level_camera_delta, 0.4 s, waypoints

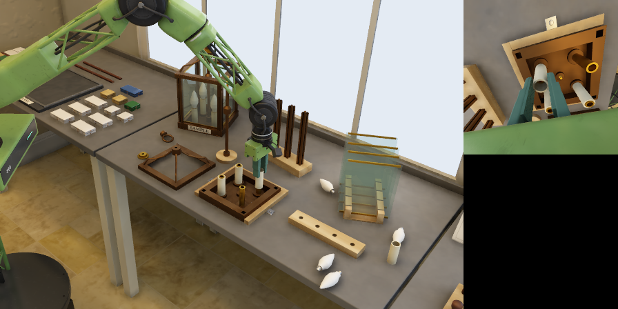R 108 944 1334, 1 100 0, -65 1 -76, 24. Base. Camera 1029, 1 54 84, 100 -2 0

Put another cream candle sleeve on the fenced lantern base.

R500522500500500500496 B500500500
